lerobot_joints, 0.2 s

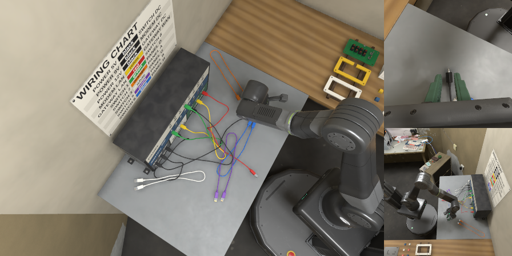R joints -8 45 86 -17 68 149, 524 -61 811, -27 -32 -91, -75 66 0, 23. Torso joints 358. Base. Camera 436 434 1878, 23 -20 -95, -68 -73 -1
{"j1.pos": -7.9, "j2.pos": 45.3, "j3.pos": 86.1, "j4.pos": -17.2, "j5.pos": 68.4, "j6.pos": 148.6, "grip.pos": 21, "t1.pos": 358.2, "forward.pos": 0.0, "left.pos": 0.0, "turn_left.pos": 0.0}

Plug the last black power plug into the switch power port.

{"j1.pos": -8.4, "j2.pos": 46.7, "j3.pos": 85.3, "j4.pos": -18.2, "j5.pos": 70.1, "j6.pos": 149.7, "grip.pos": 23, "t1.pos": 358.2, "forward.pos": 0.0, "left.pos": 0.0, "turn_left.pos": 0.0}
